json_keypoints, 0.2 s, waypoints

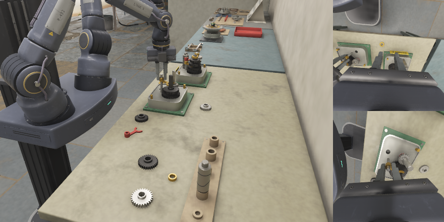R 374 162 963, 0 0 -100, 92 39 0, 18. L 286 376 1065, 0 0 -100, 1 100 0, 33. Base. Camera 679 -784 1358, -25 84 -49, 96 29 0
{"right": {"points": [373.8, 161.9, 1082.9, 356.5, 154.8, 962.9, 391.3, 169.7, 963.0]}, "left": {"points": [285.2, 376.2, 1185.0, 285.7, 402.6, 1064.9, 285.4, 349.6, 1065.0]}, "base": [0.0, 0.0, 0.000]}

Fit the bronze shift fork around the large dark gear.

{"right": {"points": [373.8, 161.8, 1063.3, 364.6, 158.4, 943.3, 383.5, 166.1, 943.4]}, "left": {"points": [285.5, 375.4, 1185.0, 285.6, 402.4, 1065.1, 285.4, 349.4, 1064.9]}, "base": [-0.4, 0.1, 0.000]}
